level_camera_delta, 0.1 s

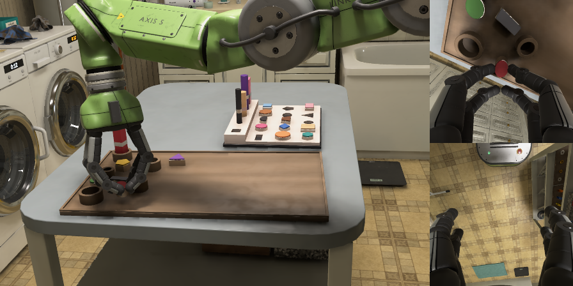R 554 274 768, 0 100 0, -94 0 34, 126, tips 18 -74 147, 18 74 147, -18 74 147, -18 -74 147. L -165 356 743, 8 97 -21, 93 0 36, 16, tips 19 16 147, 18 -17 147, -18 -9 144, -18 8 144. Base. Camera 401, -2 37 93, 100 5 0

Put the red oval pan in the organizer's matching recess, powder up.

R500500500 L519466526500530500485t500494498i500509497m500500500r500500500 B500500500
